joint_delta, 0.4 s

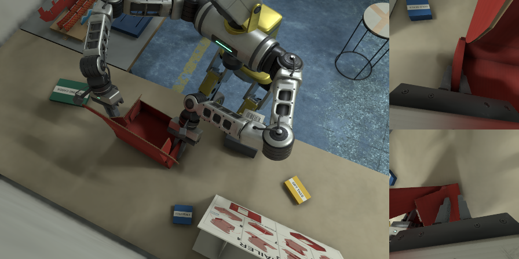R joints 110 35 -103 81 -66 71 -145, 544 -123 100, 17 33 -93, 17 -94 -31, 19. L joints 100 31 -104 120 -126 86 -76, 476 105 26, 63 13 -77, 20 -98 0, 13. Torso joints 226. Base. Camera 696 413 990, -31 -30 -90, -68 73 -1

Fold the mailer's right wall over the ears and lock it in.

R496499504506507493498527 L492493492493488496504487 B500500500
